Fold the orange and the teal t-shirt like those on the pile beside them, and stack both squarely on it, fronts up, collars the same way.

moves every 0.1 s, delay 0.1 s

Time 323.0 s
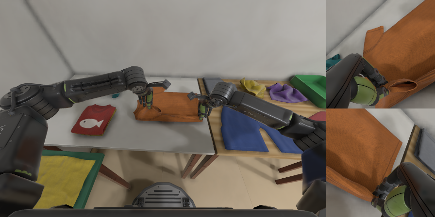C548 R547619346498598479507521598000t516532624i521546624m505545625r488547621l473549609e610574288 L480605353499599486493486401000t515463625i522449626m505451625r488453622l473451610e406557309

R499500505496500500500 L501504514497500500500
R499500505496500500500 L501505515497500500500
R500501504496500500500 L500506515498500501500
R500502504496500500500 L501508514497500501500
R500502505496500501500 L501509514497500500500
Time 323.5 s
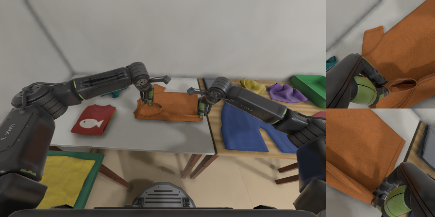C548 R547620349498596472507529596000t516532624i521546624m505545625r488547621l473549609e607574291 L481608361498598481493481402000t515463625i522449626m505451625r488453622l473451610e411559311

R500502505495500501500 L500511514497500500500
R500502504495500500500 L500512513497500500500
R500502503496500500500 L500512511498500500500
R500503502496500500500 L500512510498500500500
R500502502497500500500 L500511509498500500500
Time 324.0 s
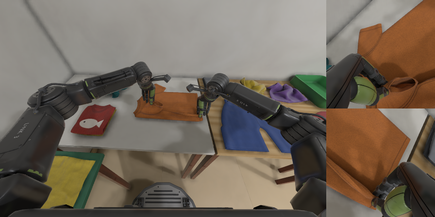C548 R547621351497593463506537593000t516532624i521546624m505545625r488547621l473549609e604574294 L482615368498597475493475404000t515463625i522449626m505451625r488453622l473451610e417562313

R500502502497500500500 L500511508498500500500
R499502501497500500500 L500510506
R499501501497500500500 L500508504499500500500
L500505502
hold
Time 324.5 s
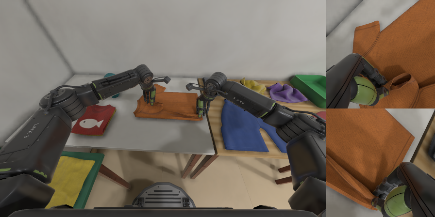C548 R547623352497590457506543590000t516532624i521546624m505545625r488547621l473549609e602574296 L482621372498596471493471405000t515463625i522449626m505451625r488453622l473451610e421564314

R500499499
hold
hold
R499499500t502526489i499491495m499499497r499506501l498506501 L499498500t503473487i498514493m499503497r499494501l498495501
R499498501t500506497i500510501m499510499r499514501l497517501 L499498501t501496496i499494499m498489500r499484501l497484501
R499498501t499489500i501525501m499526501r499525502l499525500 L500498502t500515500i500479500m499477501r499477500l499473500
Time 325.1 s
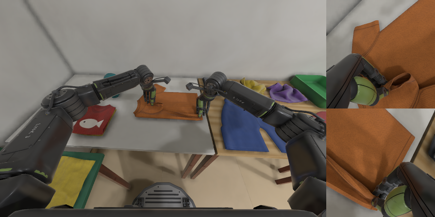C548 R548623353497590457506543590000t516533624i523547625m504547624r487550622l472552610e601574296 L482622373498596471493471405000t515463624i522449626m505450625r487450622l472449610e422565314

R500498501t499483502i498526501r500523500l501523499 L500498501t501521501i499479500r500479499l501479499
R500498502t499480502i498522499m500516500r501515499 L500497501t500523501i500480499m500484499r501487499
Rt500491501i498511500m500510500r501507499 L499497501t500510500i500491499m500492499r501492499l502495499
R500499501t500498500i499508500m500508500 L499498502t500502500i500497500
R500499502m500505501 L500498502
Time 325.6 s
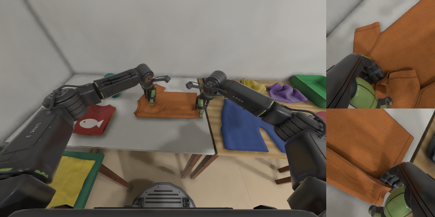C548 R548622354497590457506543590041t515517624i520573625m504573625r487575622l472577609e601574297 L482621374498596471493471405043t515483624i521424625m504426625r487426622l472424609e423564315

R500499502 L501498501l500499500
R500499501t500501500 L500498501
R500499501 L499498502
R500499501i501503501 L500498502
R499499501 L500498501
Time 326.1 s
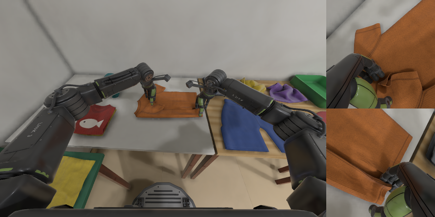C548 R548622356497590457506543590043t515518625i520576625m504576625r487576622l472578609e600574297 L482621376498596471493471405042t515482625i521425626m504425625r487424621l473423609e424564315

R499499501i501502501 L500498501
hold
Ri500501501
Ri500501500m501500500
hold
Rm500499500
Ri500501500
R500498499 L499499499501500500500
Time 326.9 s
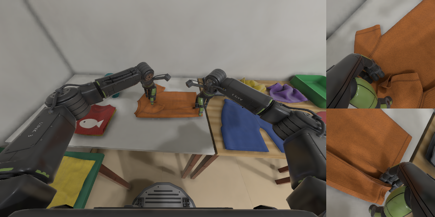C548 R548622356497590457506543590043t515519625i521576626m505576626r487576622l472578609e600573298 L482620376498596471493471405042t515482625i521425626m504425625r487424621l473423609e425564315

R500495499502500500500 L499500499503500500500
R499492500505500500500 L499501499506500500500
R499490501507500499500i500499500 L499501499507500499500e491499498
R500489502507500499500 L499501500508500499500
R500487503507500500500 L498500502509500499500
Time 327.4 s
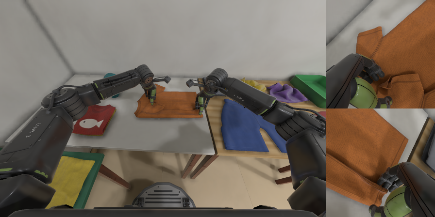C548 R548619357497593463506537593043t515519625i521577626m504575626r487576622l472578609e601573297 L482621377498598478493478403042t515482625i521425626m504425625r487424621l473423609e422564314

R500485505508500500500i500499500 L499500503509500499500
R501484508508500499500 L499500505510500499500
R501484511508500499500 L500500509510500500500
R500487512508500500500 L500500516508500500500
R500491513507500500500 L500499521507500499500
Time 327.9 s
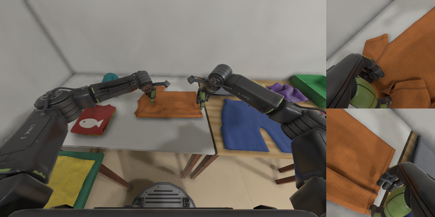C548 R548612361498597477506523597042t515519625i521575626m504575626r487576622l472578609e603570296 L482621381499600496493496400042t515482625i521425626m504425625r487424621l473423609e418565313

R500492514507500499500 L500498522507500499500
R500493515506500499500 L500494520506500500500
R500494515506500500500 L500487517506500500500
R500495515505500500500 L501481514505500499500
R500496515505500499500 L501480511
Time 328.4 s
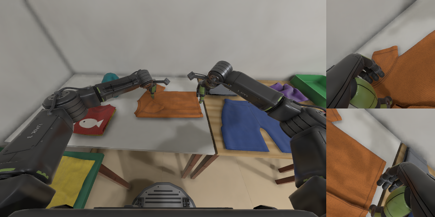C548 R549608370499599489506511599042t515519625i521575626m504575626r487576622l472578609e602569297 L483619393500600508493508401042t515482625i521425626m504425625r487424621l473423609e422566314

R499496516505500499500 L501482510501500500500
R499497515505500500500 L501483508e509490504
R500498514504500500500 L501483506e507490503
R499499513504500500500 L501484505e507491503
R499498510 L501487503
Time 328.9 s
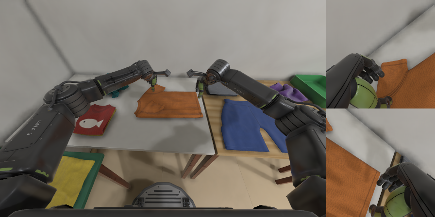C548 R549607379500600497506503600042t515519625i521575626m504575626r487576622l472578609e599569299 L483610398501599510493510401042t515482625i521425626m504425625r487424621l473423609e425561315

R500498504502500500500
L499497499
hold
hold
B502500500
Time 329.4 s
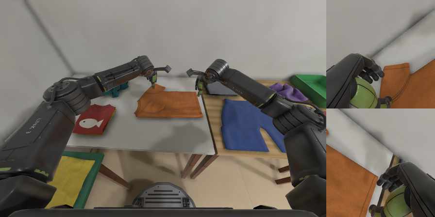C548 R549607382499600500506500600042t515519625i521575626m504575626r487576622l472578609e598569300 L484606399501599510493510401042t515482625i521425626m504425625r487424621l473423609e426559316

B511500500
B524500500
R499501503 B535500500
B539500500
B535500499
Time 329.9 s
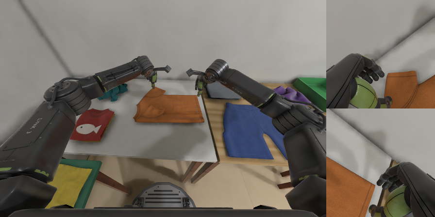C548 R549607383499600500506500600042t515519625i521575626m504575626r487576622l472578609e598569299 L484606400501599510493510401042t515482625i521425626m504425625r487424621l473423609e427559315

B525500499
B511500500
hold
hold
hold
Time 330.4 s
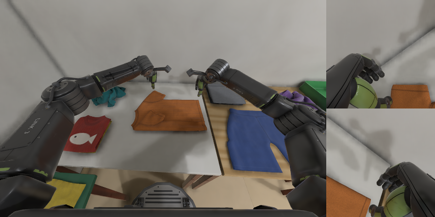C548 R549606382499600500506500600042t515519625i521575626m504575626r487576622l472578609e599569299 L484606399501599510493510401042t515482625i521425626m504425625r487424621l473423609e426559316

hold
hold
hold
hold
hold
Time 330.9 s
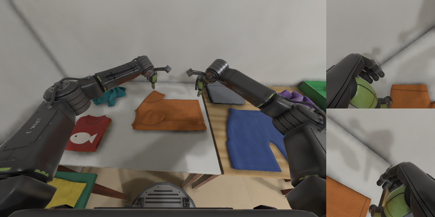C548 R549607382499600500506500600042t515519625i521575626m504575626r487576622l472578609e598569300 L484607399501600510493510401042t515482625i521425626m504425625r487424621l473423609e427559316

hold
R499504499500499500500 L500504503499499500500
R499509499 L501509508497499500500
R500513498499498500500 L502512509496498500500
R500515498 L502513508496498500500
